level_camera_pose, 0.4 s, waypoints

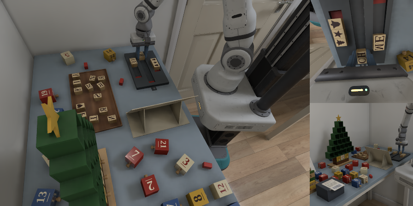R -4 569 737, 0 100 0, -94 0 -33, 29. Base. Camera 601, 9 79 60, 99 -11 0
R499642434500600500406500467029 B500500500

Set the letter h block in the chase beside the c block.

R499643435500600500406500467044
